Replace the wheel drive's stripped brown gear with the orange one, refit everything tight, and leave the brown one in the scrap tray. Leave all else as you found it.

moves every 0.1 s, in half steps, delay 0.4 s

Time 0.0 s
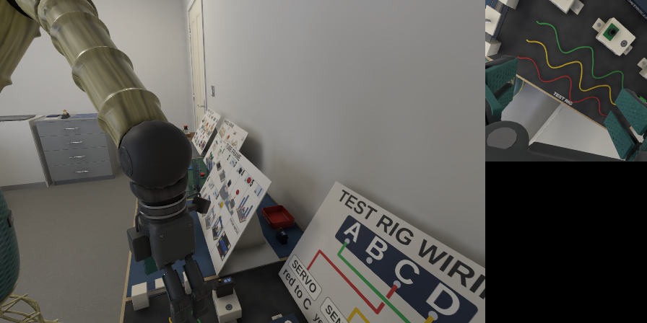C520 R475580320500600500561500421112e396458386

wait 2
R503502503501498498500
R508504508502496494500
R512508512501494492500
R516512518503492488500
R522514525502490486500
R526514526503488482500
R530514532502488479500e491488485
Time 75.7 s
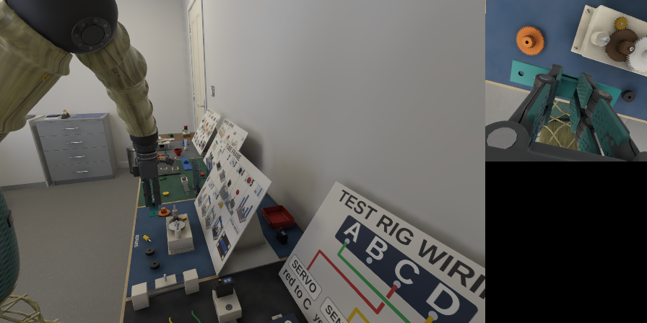C520 R423601436501600500532499405021e445477336

R497542503
R500526500
R500518500500500500517
R500508500
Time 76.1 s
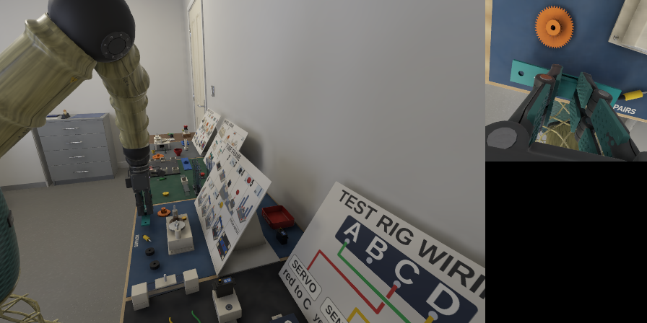C520 R414616442500600500531500405021e443479354

R500502500
hold
hold
R500500500
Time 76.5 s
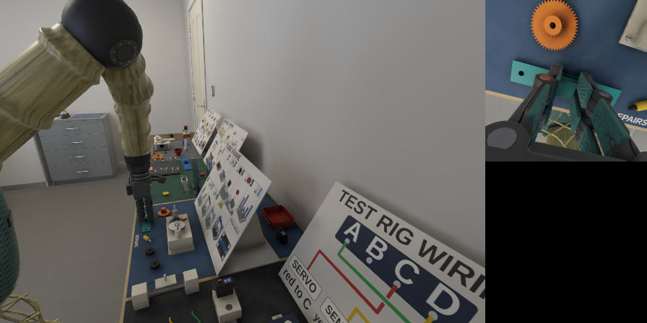C520 R414621442500600500531500405027e444481359

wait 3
R500486500
R501468498500500500486
R508442492e499484452
R520426484e503482430
R544424468e508486408
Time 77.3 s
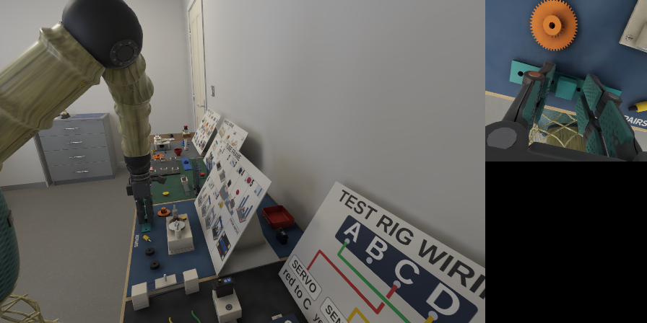C520 R414621442500600500531500405038e444482360

R564434455e513494397
R577452446e516506394
R584466440e517514397
R587478437e517520403
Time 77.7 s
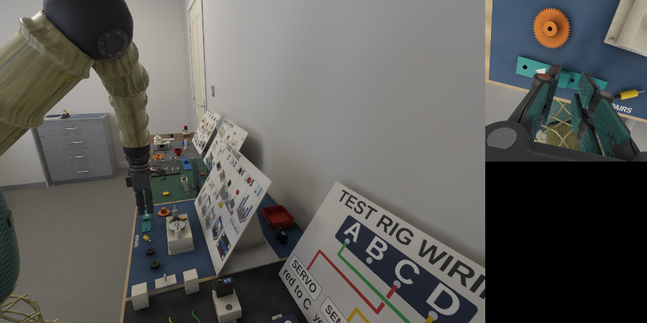C520 R416610440500600500531500405024e444478350

R586488439e516524411
R580506445e517528429
R565526454
R538548472
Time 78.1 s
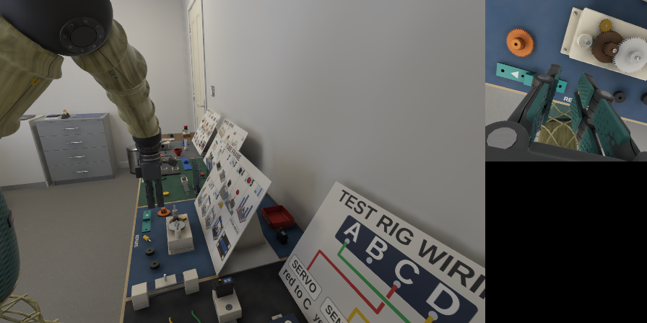C520 R431599429500600501531501405024e447479327

R513558490e518520514
R500546500
R499526502500500500500
R500512500
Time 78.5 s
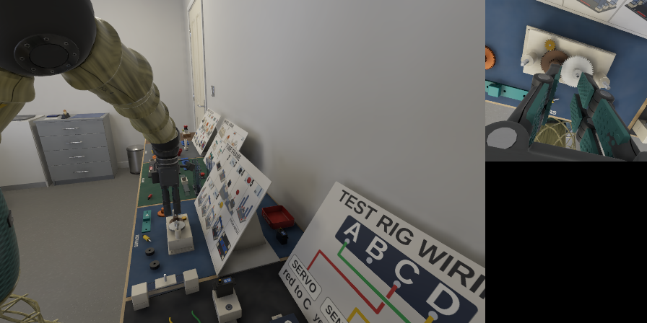C520 R448599417500600501531501405024e451485311

hold
hold
R497498501500500500482
hold
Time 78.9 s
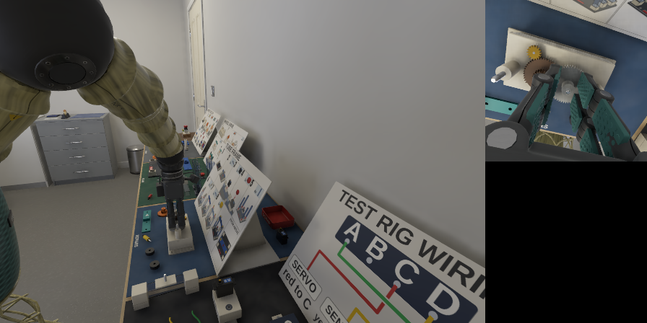C520 R450609415500600500531500405024e453488313

hold
hold
hold
hold
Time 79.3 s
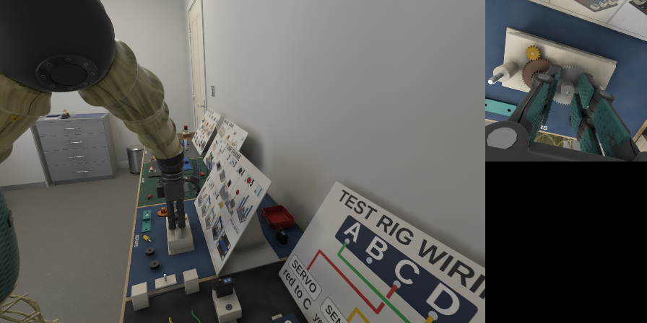C520 R450610415500600500531500405022e453488313

R498482504
R498464504
R498450504e487486479
R500448500e487490473
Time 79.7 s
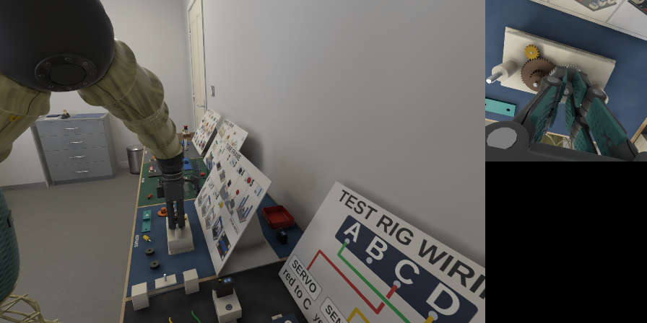C520 R450610415500600500531500405010e453488313

R507446477e485494448
R519450449e484502424
R529478421e489518407
R533518405e496536401
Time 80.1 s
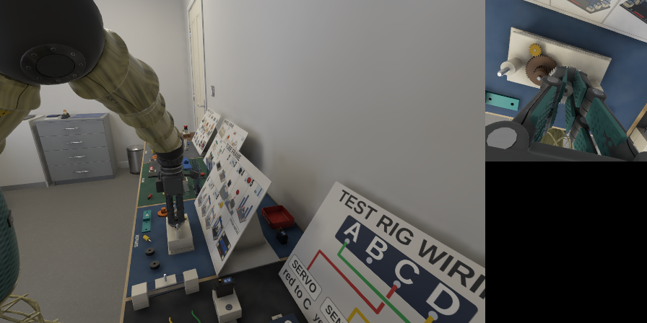C520 R450603415500600500531500405010e451486311

R532552409498500499504e504548413
R529570421e509550437
R519586445e517544470
R511592470e522534500
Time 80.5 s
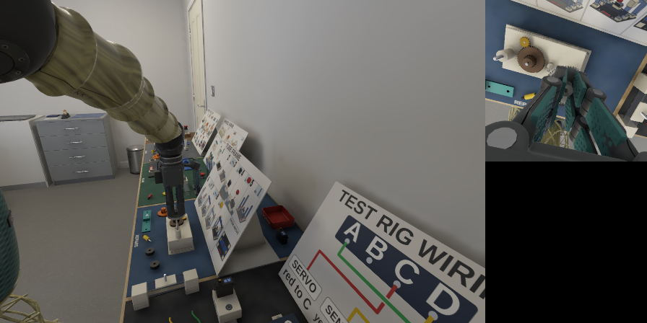C520 R454594405500600501531501405010e449487296

R503574488e520522515
R501546498
R498526499
R498518499500500500519
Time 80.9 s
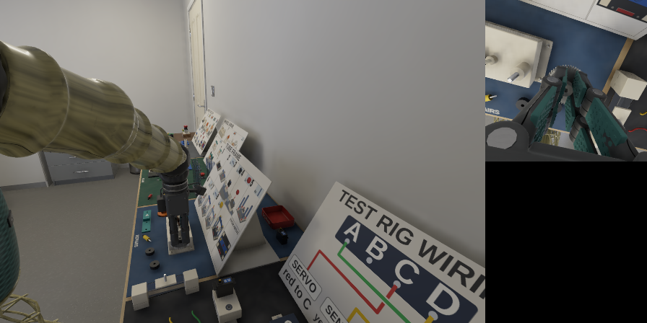C520 R460608389500600501531501405010e451497281

R500510500
hold
hold
hold
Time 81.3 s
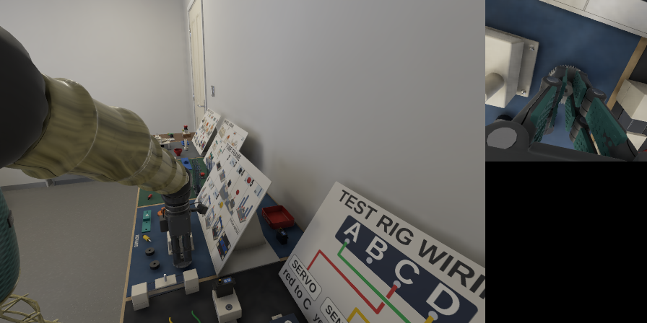C520 R460620387500600500531500405010e454500284

hold
R499486502
R497468501500500500494
R496442505e484486482
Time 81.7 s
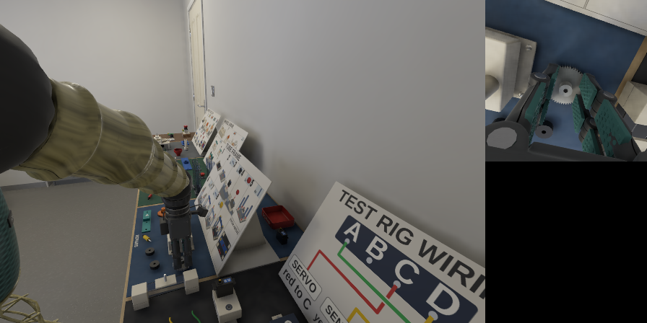C520 R460622387500600500531500405029e454501285

R495422513e479478483
R488414534e482466507
R479420556e486456538
R472440577e494452571
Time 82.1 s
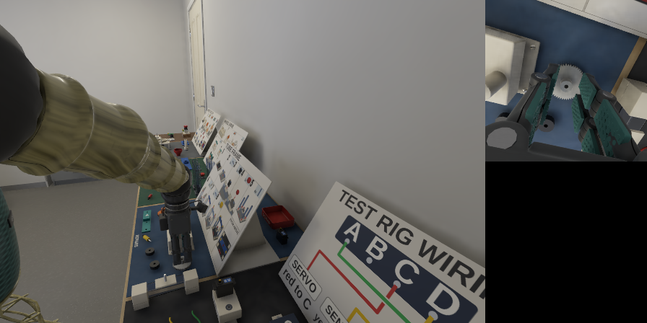C520 R460617387500600500531500405024e453500284

R468462591e500456593
R465482598e503464606
R465496600e505474606
R467516588e509486602
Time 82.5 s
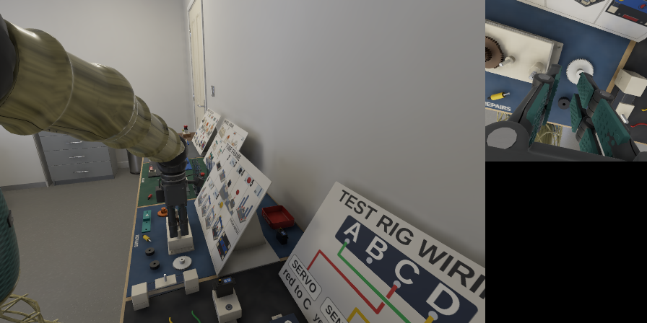C520 R457600396500600500531500405023e449493285

R475536570e513498588
R486554540e515512563
R496558514e516520535
R500544500e513516516
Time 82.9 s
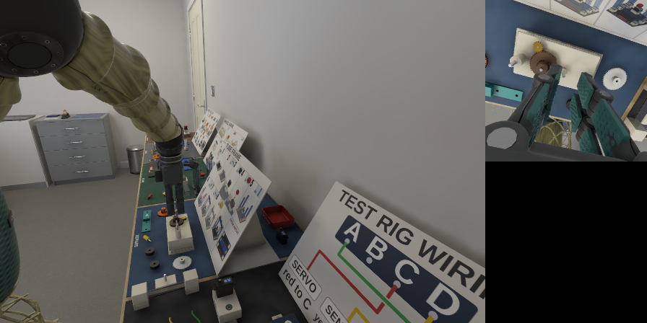C520 R450596417500600499531499405023e449484307

R498526499e508510508
R498512499
R500504500
hold
